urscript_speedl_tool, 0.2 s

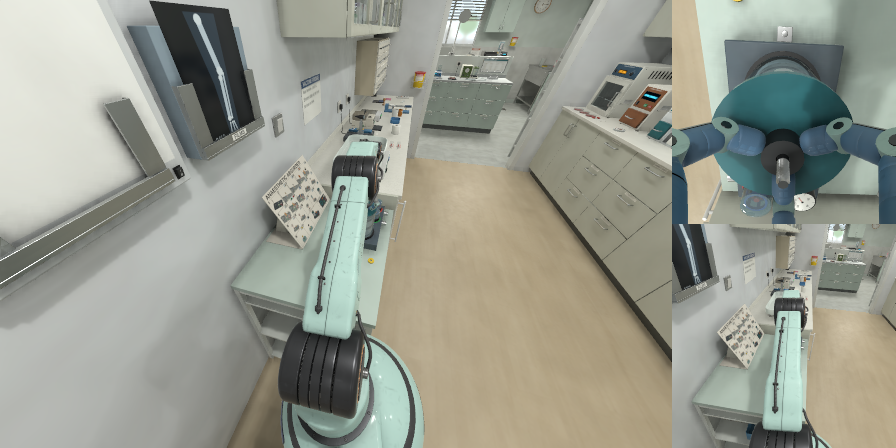R 123 589 792, -1 100 -1, -73 0 69, 28, tips 0 -24 132, 19 10 132, -18 10 132. Base. Head -89 41. Camera 774, 0 66 75, 100 0 0

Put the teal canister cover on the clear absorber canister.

speedl(in_tool([0.000, 0.000, 0.000, 0.00, 0.00, 0.00]), a=5)
rq_move(195)
set_thumb([0.000, 0.000, 0.000])
set_index([0.000, 0.000, 0.000])
set_middle([-0.008, 0.006, 0.001])
set_base([0.000, 0.000, 0.00])
set_head([0.00, 0.00])
